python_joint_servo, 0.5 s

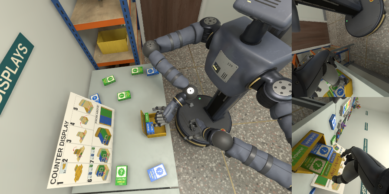R joints 88 8 -102 115 14 -93 29, 524 51 145, 79 -44 -43, 49 87 1, 48, tips 15 4 124, 15 90 125, 6 44 74, -10 40 66, -22 39 59. L joints 75 77 -88 135 97 -49 -107, 384 178 70, 64 -29 -71, 69 63 36, 43, tips 15 -7 124, 15 -86 126, 6 -43 74, -10 -40 66, -22 -39 59. Torso joints 615. Base. Camera 595 310 829, -10 -49 -87, -92 37 -11
right.servo_j([1.540, 0.143, -1.786, 2.011, 0.239, -1.630, 0.503])
right.gripper.move(0.048)
right.move_thumb(0.015, 0.004, 0.124)
right.move_index(0.015, 0.090, 0.125)
right.move_middle(0.006, 0.044, 0.074)
right.move_ring(-0.010, 0.040, 0.066)
right.move_little(-0.022, 0.039, 0.059)
left.servo_j([1.317, 1.348, -1.538, 2.364, 1.691, -0.853, -1.862])
left.gripper.move(0.043)
left.move_thumb(0.015, -0.007, 0.124)
left.move_index(0.015, -0.086, 0.126)
left.move_middle(0.006, -0.043, 0.074)
left.move_ring(-0.010, -0.040, 0.066)
left.move_little(-0.022, -0.039, 0.059)
torso.move(0.615)
base.move(0.000, 0.000, 0.000)

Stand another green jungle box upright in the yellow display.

right.servo_j([1.532, 0.243, -1.565, 2.013, 0.488, -1.805, 0.562])
right.move_little(-0.021, 0.039, 0.059)
left.servo_j([1.321, 1.350, -1.535, 2.366, 1.696, -0.857, -1.861])
left.move_index(0.015, -0.087, 0.126)
left.move_little(-0.021, -0.039, 0.059)
torso.move(0.613)
